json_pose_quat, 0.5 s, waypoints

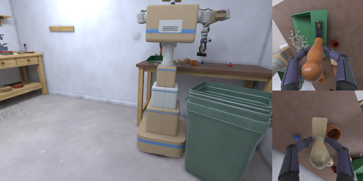R 384 -366 1016, 0 -1 -100, -69 73 -1, 29, tips 0 -21 145, 0 25 146. L 474 108 1058, -11 4 -99, 94 -32 -12, 25, tips 0 19 145, 0 -22 147. Base. Camera -1502 -53 1116, 92 22 -32, 24 -97 2
{"right": {"position": [0.384, -0.366, 1.016], "rotation": [0.000, -0.368, 0.930, -0.003], "gripper": 0.029, "thumb": [0.000, -0.021, 0.145], "index": [0.000, 0.025, 0.146]}, "left": {"position": [0.474, 0.108, 1.058], "rotation": [0.050, -0.813, -0.579, 0.034], "gripper": 0.025, "thumb": [0.000, 0.019, 0.145], "index": [0.000, -0.022, 0.147]}, "base": [0.000, 0.000, 0.000]}

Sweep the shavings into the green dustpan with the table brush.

{"right": {"position": [0.384, -0.366, 1.017], "rotation": [0.001, -0.362, 0.932, 0.001], "gripper": 0.014, "thumb": [0.000, 0.006, 0.133], "index": [0.000, -0.017, 0.124]}, "left": {"position": [0.473, 0.108, 1.060], "rotation": [0.053, -0.813, -0.579, 0.037], "gripper": 0.010, "thumb": [0.000, -0.007, 0.132], "index": [0.000, 0.020, 0.123]}}
